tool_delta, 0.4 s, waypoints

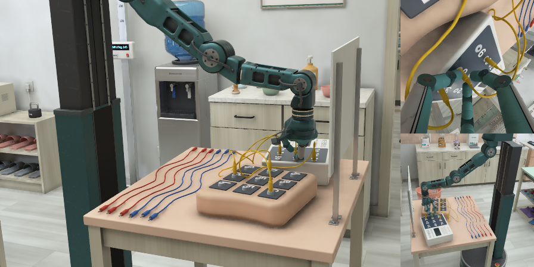R 274 449 1540, -1 76 65, -1 -65 76, 15, tips 0 -19 152, 12 7 152, -12 7 152. Base. Camera 552, -1 24 97, 100 4 0

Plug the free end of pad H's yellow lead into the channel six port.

R501504478500500501507t500501501i505503500m495503500 B500500500
